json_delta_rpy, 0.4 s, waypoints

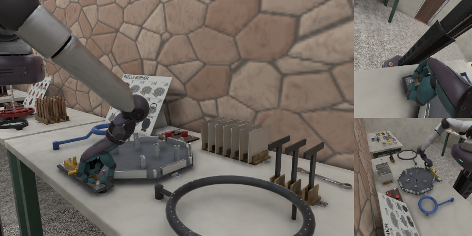R 256 -267 845, 0 1 -100, -91 40 0, 6, tips 18 31 107, 18 59 108, 6 44 67, -10 41 59, -22 40 54. Base. Camera 157 -1024 1189, 41 89 -22, 91 -42 -2

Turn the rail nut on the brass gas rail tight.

{"arm": {"position": {"x": -1.9, "y": -1.7, "z": -0.4}, "rotation": {"roll": -0.4, "pitch": 0.0, "yaw": 60.7}, "grip": 0.10, "thumb": {"thumb_x": 0.0, "thumb_y": -2.0, "thumb_z": -0.6}, "index": {"index_x": -0.9, "index_y": 6.0, "index_z": -0.1}, "middle": {"middle_x": 0.0, "middle_y": -0.1, "middle_z": 6.0}, "ring": {"ring_x": 0.0, "ring_y": 0.4, "ring_z": 5.1}, "little": {"little_x": -0.1, "little_y": 0.0, "little_z": 3.4}}, "base": {"forward": 0.1, "left": 0.0, "turn_left": 0.0}}
